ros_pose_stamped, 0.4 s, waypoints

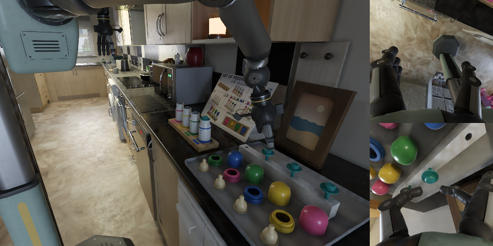R 569 -527 1024, 17 -25 -95, 82 57 0, 32, tips 0 -26 129, 23 101 131, 0 24 131, -23 103 129. L 364 318 1300, 0 1 -100, 0 -100 -1, 126, tips 0 76 145, 23 -74 147, 0 -74 147, -23 -74 147. Base. Camera -18 -794 1331, 59 72 -37, 77 -63 0
right_pose: {position: {x: 0.5691, y: -0.5272, z: 1.0244}, orientation: {x: 0.456, y: 0.877, z: -0.072, w: 0.135}}
right_gripper: {position: 0.0322}
right_thumb: {thumb_x: 0.0000, thumb_y: -0.0261, thumb_z: 0.1286}
right_index: {index_x: 0.0230, index_y: 0.1010, index_z: 0.1307}
right_middle: {middle_x: 0.0000, middle_y: 0.0238, middle_z: 0.1307}
right_ring: {ring_x: -0.0230, ring_y: 0.1026, ring_z: 0.1290}
left_pose: {position: {x: 0.3641, y: 0.3184, z: 1.2997}, orientation: {x: -1.000, y: 0.000, z: -0.001, w: 0.004}}
left_gripper: {position: 0.1261}
left_thumb: {thumb_x: 0.0000, thumb_y: 0.0757, thumb_z: 0.1449}
left_index: {index_x: 0.0230, index_y: -0.0741, index_z: 0.1465}
left_middle: {middle_x: 0.0000, middle_y: -0.0741, middle_z: 0.1465}
left_ring: {ring_x: -0.0230, ring_y: -0.0741, ring_z: 0.1465}
base: {forward: 0.0000, left: 0.0000, turn_left: 0.000}

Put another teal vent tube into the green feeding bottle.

right_pose: {position: {x: 0.5675, y: -0.5272, z: 0.9985}, orientation: {x: 0.456, y: 0.876, z: -0.074, w: 0.138}}
right_gripper: {position: 0.0330}
right_thumb: {thumb_x: 0.0000, thumb_y: -0.0262, thumb_z: 0.1287}
right_index: {index_x: 0.0230, index_y: 0.1032, index_z: 0.1285}
right_middle: {middle_x: 0.0000, middle_y: 0.0244, middle_z: 0.1306}
right_ring: {ring_x: -0.0230, ring_y: 0.1022, ring_z: 0.1293}
left_pose: {position: {x: 0.3640, y: 0.3181, z: 1.2998}, orientation: {x: -1.000, y: 0.000, z: -0.001, w: 0.003}}
